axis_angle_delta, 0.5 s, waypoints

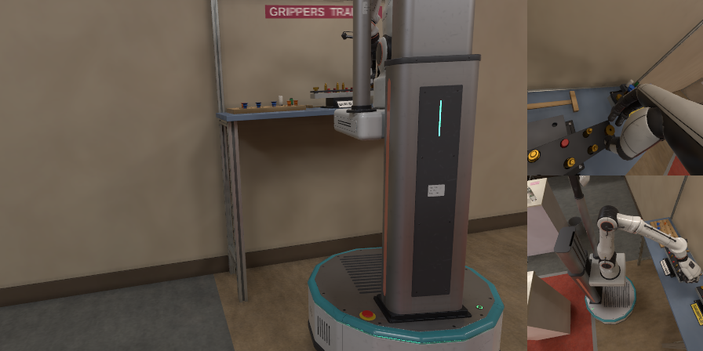R 600 -101 964, 2 0 -100, 78 -63 2, 32, tips 21 40 176, 34 93 178, 9 93 178, -14 58 91, -31 56 82. Base. Camera -1214 513 934, 98 -4 -21, -5 -100 -5

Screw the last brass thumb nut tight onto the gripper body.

position: 0.0 0.0 1.2; rotation: 0.35 0.82 -0.45 0.1; gripper: 3.2; thumb: 0.0 0.0 0.0; index: 0.0 0.0 0.0; middle: 0.0 0.0 0.0; ring: 0.0 -0.1 0.2; little: 0.0 -0.1 0.3
